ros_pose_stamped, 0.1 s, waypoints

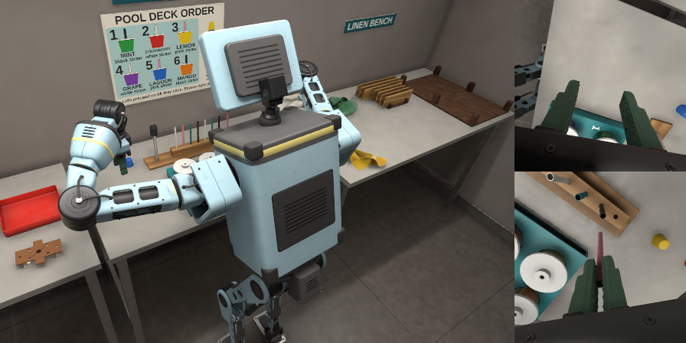R 548 -146 220, 1 -1 -100, 72 -70 1, 7. L 331 409 265, 0 0 -100, 100 6 0, 46. Base. Camera -671 648 1086, 59 -49 -64, -58 -81 9
right_pose: {position: {x: 0.5485, y: -0.1463, z: 0.2202}, orientation: {x: 0.921, y: 0.390, z: 0.003, w: 0.006}}
right_gripper: {position: 0.0070}
left_pose: {position: {x: 0.3310, y: 0.4088, z: 0.2650}, orientation: {x: 0.685, y: 0.728, z: 0.000, w: 0.001}}
left_gripper: {position: 0.0459}
base: {forward: 0.0000, left: 0.0000, turn_left: 0.000}

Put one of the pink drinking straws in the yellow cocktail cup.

right_pose: {position: {x: 0.4776, y: -0.1210, z: 0.2470}, orientation: {x: 0.922, y: 0.386, z: -0.003, w: 0.005}}
right_gripper: {position: 0.0000}
left_pose: {position: {x: 0.3309, y: 0.4087, z: 0.2652}, orientation: {x: 0.689, y: 0.724, z: 0.002, w: 0.001}}
base: {forward: -0.0001, left: 0.0002, turn_left: 0.001}
